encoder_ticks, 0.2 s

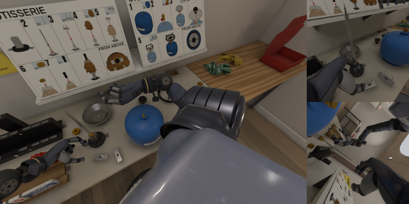R joints -20 28 25 139 103 -54 -138, 416 -214 313, 96 27 0, -27 96 0, 34, tips 14 22 125, 24 71 125, 6 72 125, -10 40 66, -21 39 60. L joints 49 41 -72 109 76 -45 19, 423 5 114, -35 -37 -86, -70 72 -2, 46, tips 15 -16 125, 23 -77 126, 6 -78 125, -10 -40 66, -21 -39 59. Torso joints 710. Base. Head -55 53. Camera 93 -61 653, 35 -49 -80, -82 -57 0
1820,2369,2334,3624,3215,1436,480,34,14,22,125,24,71,125,6,72,125,-10,40,66,-21,39,60,2606,2516,1233,3285,2913,1537,2270,46,15,-16,125,23,-77,126,6,-78,125,-10,-40,66,-21,-39,59,710,0,0,2048,1422,2651

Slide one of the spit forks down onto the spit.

1820,2370,2334,3625,3215,1436,481,34,15,22,125,24,71,125,6,72,125,-10,40,66,-21,39,60,2606,2515,1205,3275,2875,1534,2241,47,15,-17,125,24,-77,126,6,-77,125,-10,-40,66,-21,-39,59,710,0,0,2048,1422,2651
